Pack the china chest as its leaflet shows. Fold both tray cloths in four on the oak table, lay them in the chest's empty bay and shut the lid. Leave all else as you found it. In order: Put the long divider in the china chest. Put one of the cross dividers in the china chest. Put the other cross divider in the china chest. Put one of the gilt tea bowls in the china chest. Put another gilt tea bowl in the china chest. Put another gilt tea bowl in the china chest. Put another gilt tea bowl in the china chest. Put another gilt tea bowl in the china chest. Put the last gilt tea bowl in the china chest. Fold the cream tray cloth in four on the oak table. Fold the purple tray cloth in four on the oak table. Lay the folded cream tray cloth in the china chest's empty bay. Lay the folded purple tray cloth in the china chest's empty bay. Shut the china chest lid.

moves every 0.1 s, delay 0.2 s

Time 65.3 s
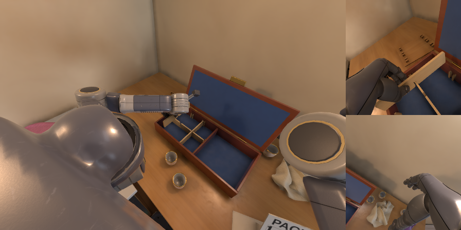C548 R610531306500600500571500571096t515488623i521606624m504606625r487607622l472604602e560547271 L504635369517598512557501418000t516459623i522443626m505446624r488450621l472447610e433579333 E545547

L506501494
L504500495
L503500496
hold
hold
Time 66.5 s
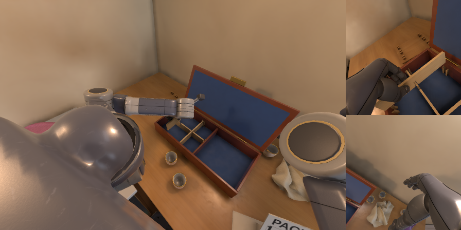C548 R610531306500600500571500571096t515488623i521606624m504606625r487607622l472604602e560547271 L508636366516598514557502418000t516459623i522443626m505446624r488450621l472447610e437582335 E545547

L500500498503501502500
L500501498503501502500
L500501498503501502500
L500501498503501501500
L500502498502500501500
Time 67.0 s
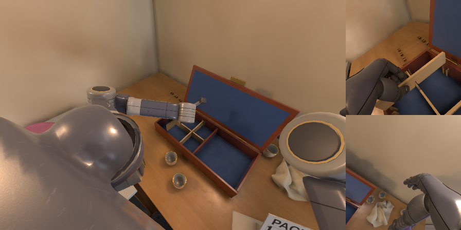C548 R610532306500600500571500571096t515488623i521606624m504606625r487607622l472604602e560547271 L508637366513597518555508417000t516459623i522443625m504447624r488450621l472447610e439581337 E545547

L500503498501500501500
L501504499
L501505499
L500506498
L499506498
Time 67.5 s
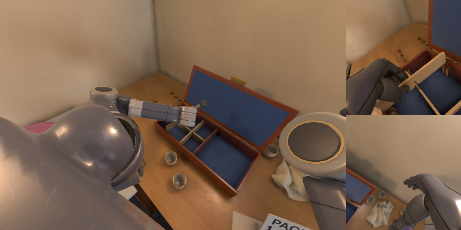C548 R610532306500600500571500571096t515488623i521606624m504606625r487607622l472604602e560547271 L508639365512597521554511417000t516459623i522443625m504447624r488450621l472447610e440581337 E545547

L499505499t499464480i497527486
L500504499
L500502499
L500501498
L500500498501500500500
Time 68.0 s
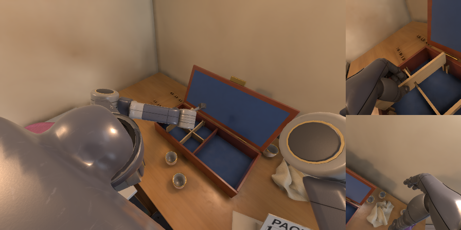C548 R610532306500600500571500571096t515488623i521606624m504606625r487607622l472604602e560547271 L508642365511597521554511417000t516460624i522444625m504447624r488450621l472447610e441583336 E545547

hold
hold
hold
L500500499
hold
L500501499500500499500
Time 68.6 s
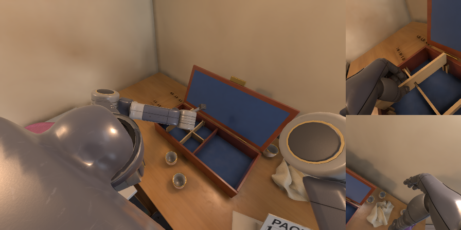C548 R610532306500600500571500571096t515488623i521606624m504606625r487607622l472604602e560547271 L508643365511597521554512417000t515460624i522444625m504447624r488450621l472447610e441584336 E545547

L500502499499499499500
L499503499
L500503499500500499500
L500504499
L500505499e501500501
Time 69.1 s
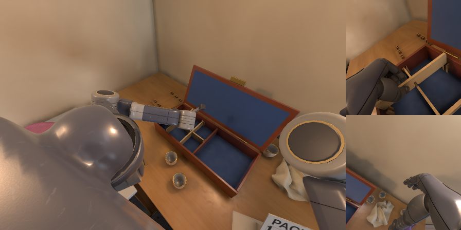C548 R610532306500600500571500571096t515488623i521606624m504606625r487607622l472604602e560547271 L508644365512597520555510417000t515460624i522444625m504447624r488450621l472447610e441585336 E545547

L500505499
L500505499
L500505499
L500505499
L500505498
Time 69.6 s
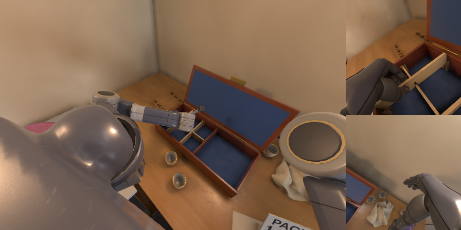C548 R610531306500600500571500571096t515488623i521606624m504606625r487607622l472604602e560546271 L508647366513597520555510417000t515460624i522444625m504447624r488450621l472447610e441585336 E545547

L500505498
L500505499
L499506499
L499506499t500463479m501509496
L500506499
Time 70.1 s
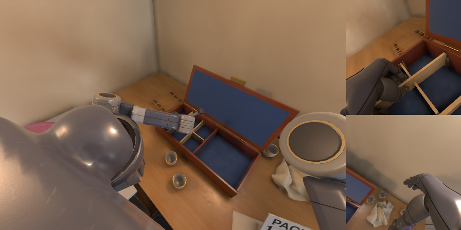C548 R610531306500600500571500571096t515488623i521606624m504606625r487607622l472604602e560546271 L508651366513597520555510417000t515460624i522444625m504447624r488450621l472447610e441587335 E545547

L500506498
L500505498
L500504499
Le503498502
L500503499
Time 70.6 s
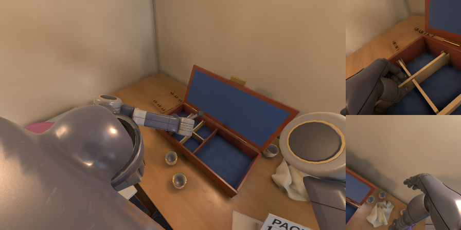C548 R610531306500600500571500571096t515488623i521606624m504606625r487607622l472604602e560547271 L508654366513597521555510417000t515460624i522444625m504447625r488450621l472447610e441589335 E545547

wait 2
Lt499480492i499514494m500504498r501503499
Lt499500500i500501500m500501500r500501500
Lt500501500i500498500m500498500r500498500l500498500
Lt500502500i499497500m500497500r500497500l500497500
Lt500502500i500496500m500496500r500495500l500495500
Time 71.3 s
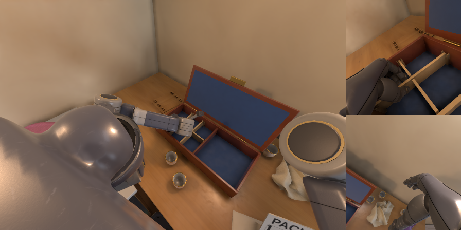C548 R610532306500600500571500571096t515488623i521606624m504606625r487607622l472604602e560547272 L508655366513597521555510417001t516461624i522444625m504447625r488450621l472447610e442588335 E545547

Lt500508500i500492500m500491500r500488500l500490500
Lt500512500i500490500m500489501r500490500l500487500
Lt500510500i499493500r500490500
Lm500495500r500492501l500493500
Lm500498500
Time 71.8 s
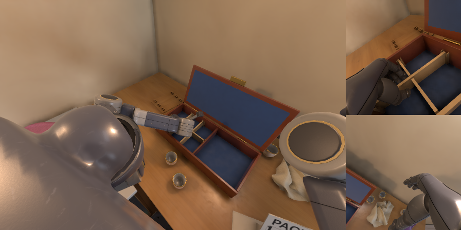C548 R610531306500600500571500571096t515488623i521606624m504606625r487607622l472604602e560547271 L508655366513597520555510417018t515469625i522435625m504438625r488439621l472437610e442589335 E545547

hold
hold
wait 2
R500498498 L500497499
R500493498e500493500 L500492499e501494500
R500486498e500486500 L500485499e501486500
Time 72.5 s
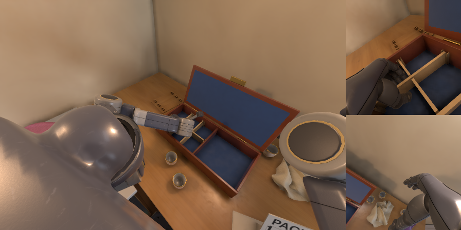C548 R610531306500600500571500571096t515488623i521606624m504606625r487607622l472604602e560547271 L508655366513597520555510417028t515475624i521432625m504433625r488432622l473430610e442589335 E545547

R499480498e501480500 L500480499e501481500
R499475498e502476499 L500475498e500479501
R500475498e502476499 L500475498e500479501
R500479498e501479500 L500478499e501480500
R500479498e500479500 L500479499e501480500
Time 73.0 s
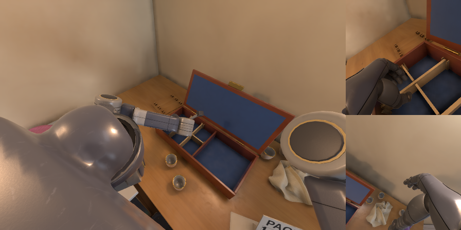C548 R609530306500600500571500571096t515488623i521606624m504606625r487607622l472604602e560545271 L508654366513597520555510417028t515475624i521432625m504433625r488432622l473430610e441588335 E545547

R500479498e500479500 L500479499e501480500
R500479498e501479500 L500478499e501479500
R500479498e501479500 L500478499e501479500
R500478498e501479500 L500478499e501479501
R500480498e501481500 L500480498e501480501
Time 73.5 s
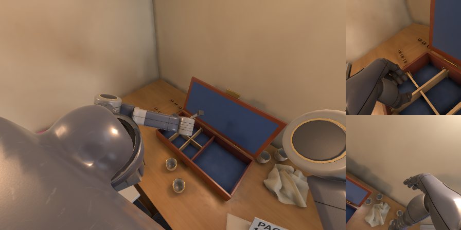C548 R610530306500600500571500571096t515488623i521606624m504606625r487607622l472604602e560545271 L508654366513597520555510417028t515475624i521432625m504433625r488432622l473430610e441588335 E545547

R500481498e500481500 L500481498e501481500
R500484498e499484501 L500483499e502482500
R500490498e499489501 L500489499e502486500
R500496498
hold
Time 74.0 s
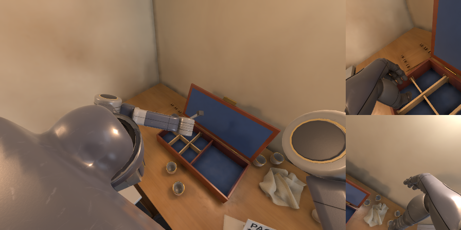C548 R610530306500600500571500571096t515488623i521606624m504606625r487607622l472604602e560546271 L508654366513597520555510417028t515475624i521432625m504433625r488432622l473430610e441588335 E545547

hold
hold
hold
hold
Lt499505501i501493502m500496501r500502499
Lt499518502i502480502m501485502r500516490l502507498
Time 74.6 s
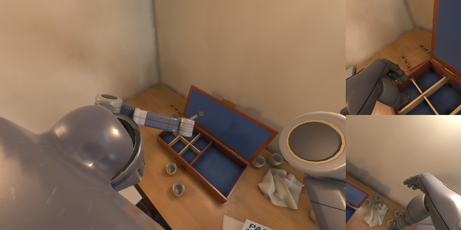C548 R610531306500600500571500571096t515488623i521606624m504606625r487607622l472604602e560546271 L508655366513597520555510417028t515475624i521432625m504433625r488432622l473430610e442589335 E545547

Lt499530500i502472500m501472501r502528470l505523485
Lt500532498i502473498m502467499r502527457l507530467
Li501482498m502475498r502512459l504522455
Lt501511497i501489497r501501473
Lr500499491l500500482
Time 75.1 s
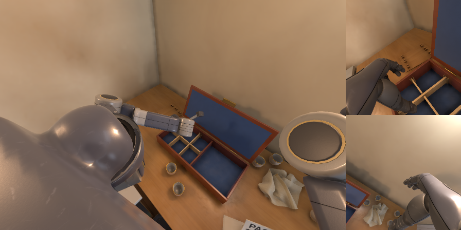C548 R610531306500600500571500571096t515488623i521606624m504606625r487607622l472604602e560546271 L508655366513597520555510417089t515506625i523401626m505402627r490461586l478458587e442589335 E545547

Li500497499r500499495
Lt500501500r500500498
Ll500500499
Lr500500499
hold
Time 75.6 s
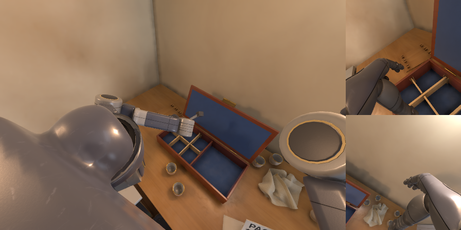C548 R610531306500600500571500571096t515488623i521606624m504606625r487607622l472604602e560546271 L508655366513597520555510417096t515513623i524395624m506394625r490460567l479461560e442589335 E545547

L499499498500501500500
L498499497500503500500i500501500
L497499495500506501500t500499500m500501500
L496499494499509502500t500498501i500501501
L495499492499512502500
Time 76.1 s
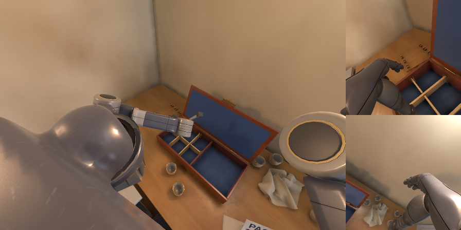C548 R610531306500600500571500571096t515488623i521606624m504606625r487607622l472604602e560546271 L508655365513597520552510415096t515512623i524395624m506394625r490460566l478461560e441588335 E545547

L494500491499514502500t500498501i500502501m500502500
L493500490499516502500e485482496
L493500489499517502500t500498500i500501500m500502500e485479496
L492500489499517502500t500494501i500501500r500500499l500500499e485479495
L492501489499517502500t500498501m500501500e485480494
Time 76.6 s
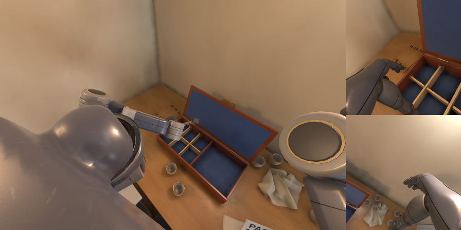C548 R610531306500600500571500571096t515488623i521606624m504606625r487607622l472604602e560547271 L505656361514598514528510405096t515510624i523397625m506396625r490460566l478461560e433581333 E545547

L493501489499517502500t500495501i500501500m500502500
L493500490498517502500t500501500l501500500
L493500489498517503500t500497501i500503501m500503500
L493500489499517503500t500502500i500502500m500501500r500500501
L494500489499517502500t500496501i500503501m500503500r500499500e493480495
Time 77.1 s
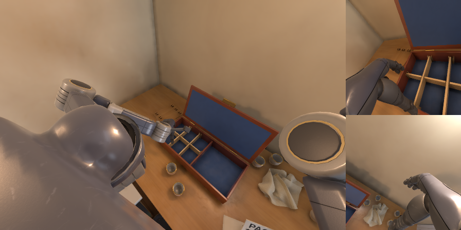C548 R610531306500600500571500571096t515488623i521606624m504606625r487607622l472604602e560547271 L501657355513599507495508400092t515506625i523399625m506398625r490460566l479461559e425570329 E545547

L494500489499516502500t500502499i500500499m500502500r500500501e495481496
L495501488500516502500t500498500i500501500m500503500r500500499e496485496
L497501487500517502500t500487502i500507501m500508500r500500498l500500498
L498502486500517501500t500501500i501500500m500501500r499500500l500500501
L500502485500517501500t500493501i500504500m500504500r500500499l500500499
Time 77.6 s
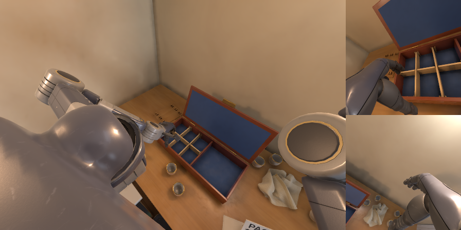C548 R610532306500600500571500571096t515488623i521606624m504606625r487607622l472604602e560547271 L498658349510599502463506407087t515504625i523402626m506402625r490460566l479461559e421561326 E545547

L501503484500517501500t500508498i500496499m500498500r500500501l500500501
L501503484501517501500t500498500i500501500m500503500r500500499l500500499
L501502485501517501500t500505499i500498500m500498500r500500501l500500501
L502502485501517501500t500497500i500503500m500502500r500500499l501500500
L502503484501517501500t500503499i500499500m500498500r500500501l500500501
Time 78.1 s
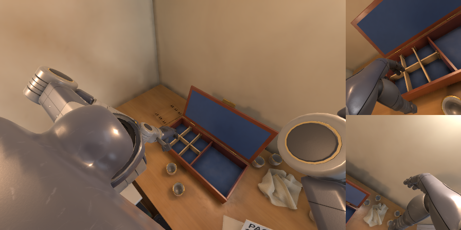C548 R610532306500600500571500571096t515488623i521606624m504606625r487607622l472604602e560547271 L498660341508600500434505425081t515501625i524404626m506406625r490460565l479461559e419557323 E545547

L502503484500517501500t500499500i500500499m500502500
L502502484500517501500t500503499m500499500
L502502484501517501500t500498500i500501500m500502500
L501503484501517501500t500502499m500499500e500501500
L501503485501517501500t500498500i500503500m500502500e500502500
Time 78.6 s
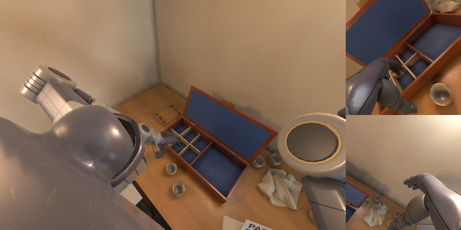C548 R610532306500600500571500571096t515488623i521606624m504606625r487607622l472604602e560547271 L499662333505600499413504450082t515502625i524404625m506406625r490460566l478461560e418556323 E545547

L501502486501516502500t500500499i500501500m500499500e502501502
L501502486500515502500t500496501i500501500m500502500e504501504
L502501489500512501500t499500500i500499500m500499500e503502503
L502500494t500501500
hold
